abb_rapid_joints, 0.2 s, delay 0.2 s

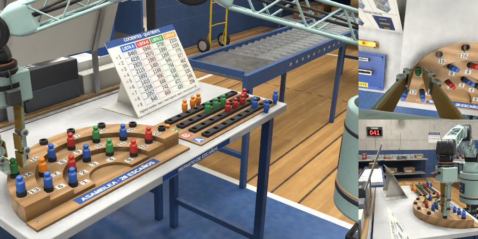R joints -53 68 40 0 72 52, 687 858 935, 0 0 -100, 0 -100 0, 34. Torso joints 150. Base. Camera -308 1374 1487, 59 -71 -39, -76 -64 0
MoveAbsJ [-52.5,68.1,40.2,0.1,71.7,52.4], vmax, fine, tool0;
g_MoveTo 33.6;
Set_torso [149.6];
Set_base [0.0,0.0,0.0];

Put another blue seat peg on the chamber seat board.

MoveAbsJ [-52.5,67.2,40.2,0.1,72.6,52.4], vmax, fine, tool0;
Set_base [0.0,0.1,0.0];
